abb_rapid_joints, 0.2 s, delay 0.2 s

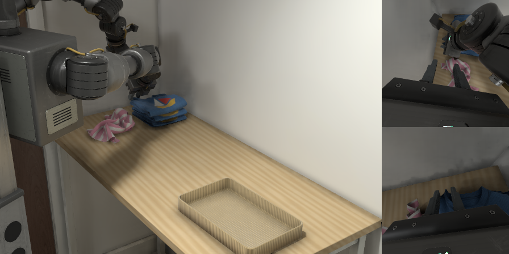R joints 81 -10 -108 29 -33 24 78, 726 104 71, 26 61 -75, 92 -40 0, 27. L joints 117 -2 -117 88 -74 1 150, 618 64 240, 45 19 -87, -37 -85 -37, 39. Torso joints 743. Base. Camera -939 -1204 867, 78 48 -41, 53 -85 0
T_ROB_R: MoveAbsJ [81.2,-9.6,-108.0,29.4,-32.7,23.8,77.9], vmax, fine, tool0;
T_ROB_R: g_MoveTo 26.5;
T_ROB_L: MoveAbsJ [117.2,-2.4,-117.1,87.7,-73.7,1.0,150.4], vmax, fine, tool0;
T_ROB_L: g_MoveTo 39.0;
Set_torso [742.6];
Set_base [0.0,0.0,0.0];

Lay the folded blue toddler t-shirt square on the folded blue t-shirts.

T_ROB_R: MoveAbsJ [82.8,-7.7,-106.3,33.4,-34.3,21.9,78.2], vmax, fine, tool0;
T_ROB_R: g_MoveTo 32.7;
